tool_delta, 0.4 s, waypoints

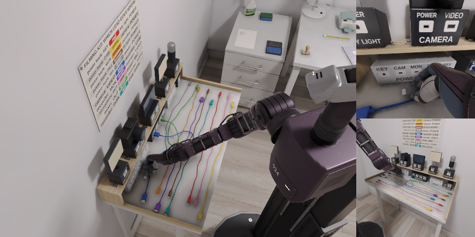R -141 1238 681, -45 76 -47, -73 0 69, 1, tips 4 29 104, 17 48 106, 5 38 53, -8 36 47, -18 35 43. Base. Camera 2048, 0 78 62, 100 0 0

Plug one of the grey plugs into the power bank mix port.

R488500511500500500499t509509498i498492497m500500500r500500500l500500500 B500500500
